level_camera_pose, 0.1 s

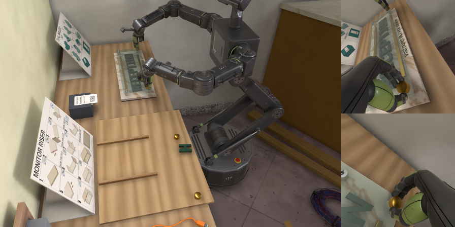R -217 920 1775, 1 100 0, -21 1 98, 19, tips 14 29 124, 24 62 125, 7 65 126, -11 43 56, -22 41 51. L -113 920 1314, 0 100 1, 38 1 -92, 19, tips 15 -30 124, 23 -66 126, 6 -61 125, -10 -43 56, -22 -41 51. Base. Camera 984, 1 65 76, 100 -1 0
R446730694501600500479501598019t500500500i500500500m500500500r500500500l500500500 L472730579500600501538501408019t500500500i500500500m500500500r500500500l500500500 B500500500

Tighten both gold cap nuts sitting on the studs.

R446730694501600499496501600005t505511497i499497499m499492497 L472730579500600501520501402005t497496499i500507498m500498501r500500502
